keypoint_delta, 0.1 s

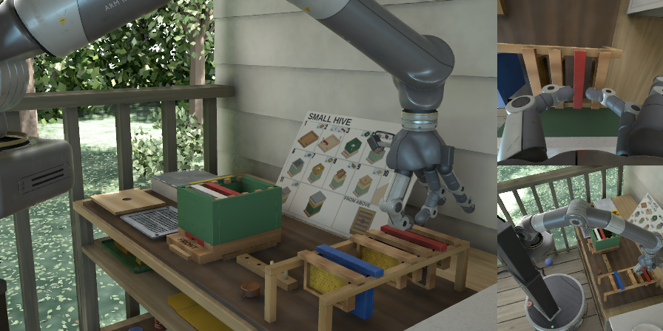R 297 309 869, 3 100 2, 80 -4 60, 18, tips 0 -22 158, 30 125 157, 0 20 161, -30 125 157. Base. Camera 445, 0 23 97, 100 0 0

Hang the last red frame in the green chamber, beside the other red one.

R501512498498500502498501502t500500500i500500500m500500500r500499500 B500500500
